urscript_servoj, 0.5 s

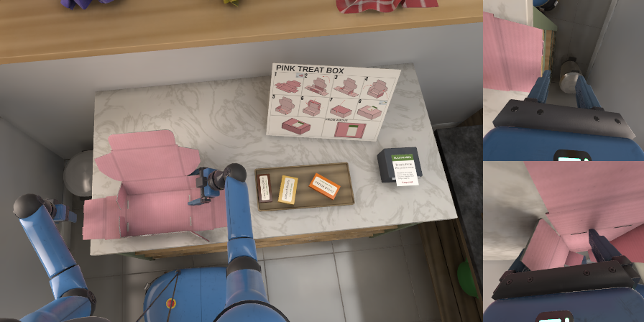R joints -2 12 69 46 -83 -96, 496 -41 22, 0 71 -70, -100 -2 -2, 93. L joints 29 3 96 0 -99 -27, 409 400 43, 0 1 -100, -4 100 1, 50. Torso joints 787. Base. Camera 178 -208 1292, 31 -1 -95, -5 -100 0
servoj([-0.0389, 0.2061, 1.2103, 0.7985, -1.4402, -1.6804]) # right
rq_move(2) # right
servoj([0.5053, 0.0576, 1.6754, -0.0044, -1.7291, -0.4708]) # left
rq_move(119) # left
set_torso([0.787])
set_base([0.000, 0.000, 0.0000])

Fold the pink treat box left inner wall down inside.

servoj([-0.0468, 0.1843, 1.1988, 0.8017, -1.4090, -1.6942]) # right
rq_move(67) # right
servoj([0.5001, 0.0605, 1.6728, -0.0061, -1.7305, -0.4659]) # left
set_torso([0.786])
set_base([0.000, 0.000, 0.0009])
